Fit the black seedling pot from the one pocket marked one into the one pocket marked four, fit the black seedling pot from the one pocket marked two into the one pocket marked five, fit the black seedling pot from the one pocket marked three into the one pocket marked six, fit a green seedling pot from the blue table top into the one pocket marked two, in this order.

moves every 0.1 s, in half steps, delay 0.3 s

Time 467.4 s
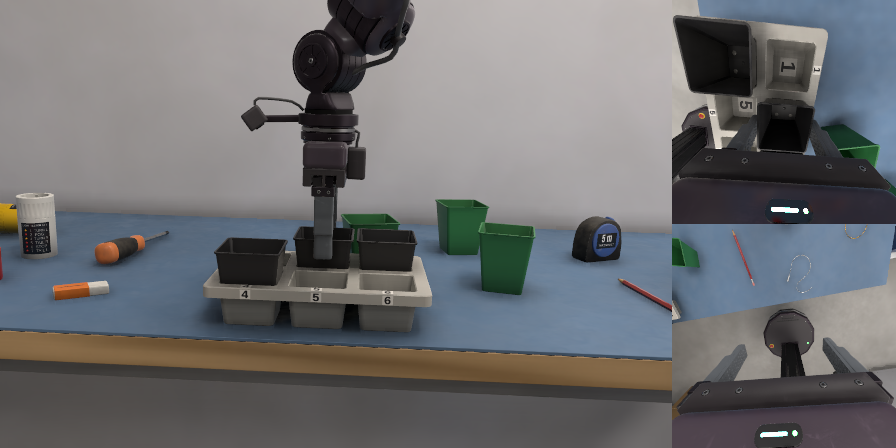C512 R627479384500600500599500487110e689413341 L497546430500600500505500600069e519440362

L501458496
L504436495
L501426490
L501438471
L498458449
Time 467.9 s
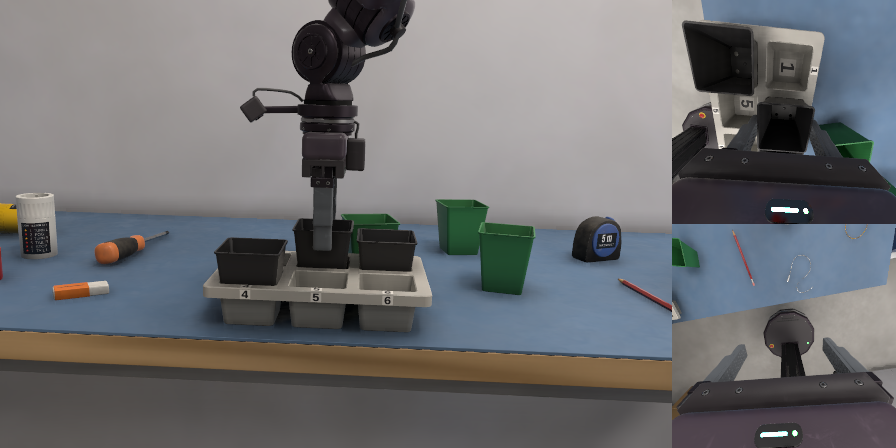C512 R626479384500600500599500487110e689413341 L497540430500600500505500600068e520436360

L495482431500500500500e466488443
L496498423
L499508439
L502510463
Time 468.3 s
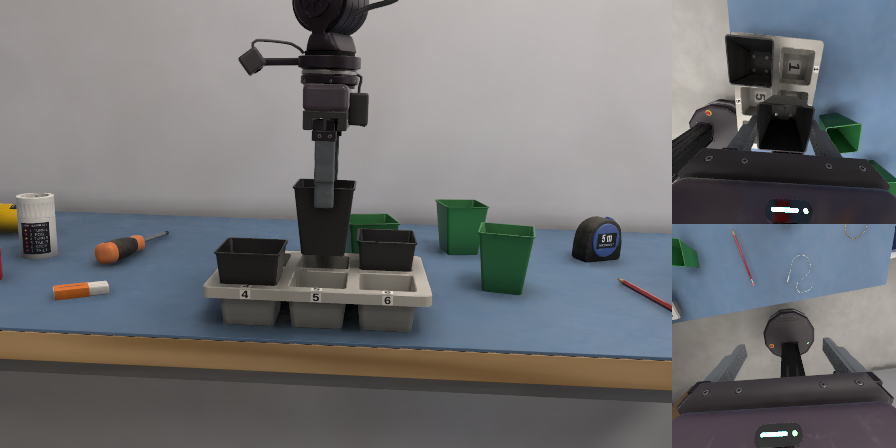C512 R627479384500600500599500487110e689413341 L497529423500600500505500600068e517430349

L503506484
L501500496
hold
L501498496
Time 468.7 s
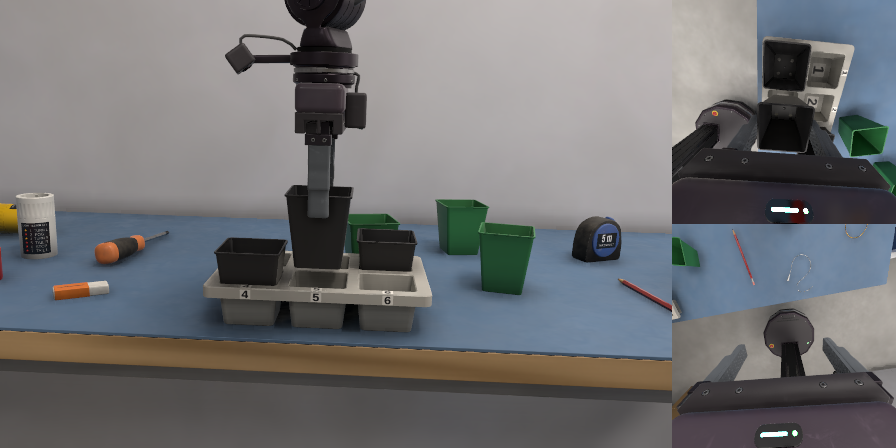C512 R626479384500600500599500487110e689413341 L496531411500600500505500600068e512429342

L501502496
L503522497
L505546497
L503556497
